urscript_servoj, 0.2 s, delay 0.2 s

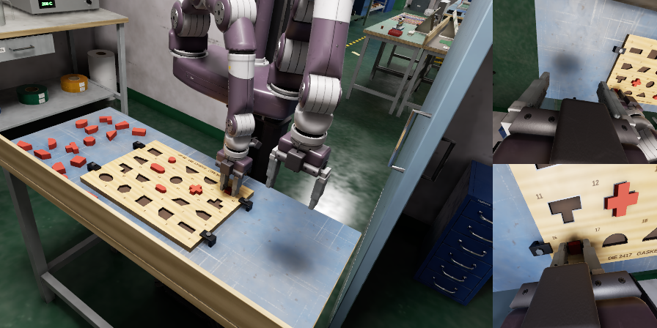R joints -62 49 36 81 0 15 63, 237 149 33, -1 -1 -100, 0 -100 1, 32. L joints 32 26 12 111 0 30 -32, 372 382 235, 1 0 -100, 0 -100 0, 94. Torso joints 795. Base. Camera 953 564 682, -74 -39 -55, -54 83 15
servoj([-1.0892, 0.8600, 0.6243, 1.4076, -0.0043, 0.2613, 1.0917]) # right
rq_move(168) # right
servoj([0.5525, 0.4519, 0.2147, 1.9380, 0.0047, 0.5288, -0.5562]) # left
rq_move(0) # left
set_torso([0.795])
set_base([0.000, 0.000, 0.0000])

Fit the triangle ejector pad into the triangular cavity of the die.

servoj([-1.0592, 0.7562, 0.6465, 1.5004, -0.0001, 0.2497, 1.0402]) # right
servoj([0.5510, 0.4515, 0.2146, 1.9383, 0.0039, 0.5289, -0.5541]) # left
set_base([0.000, 0.000, 0.0001])
